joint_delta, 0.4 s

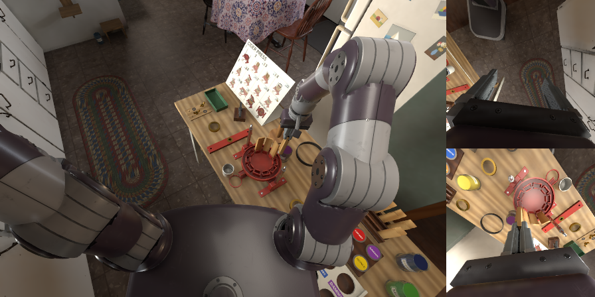R joints 9 24 22 101 0 33 -3, 436 -250 321, 0 0 -100, 11 99 0, 7. L joints 59 7 18 124 0 31 -59, 211 437 371, 0 0 -100, 1 100 0, 94. Torso joints 900. Base. Camera 9 1 959, 50 0 -87, -1 -100 0

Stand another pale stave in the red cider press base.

R500595548461503393498493 B500500500
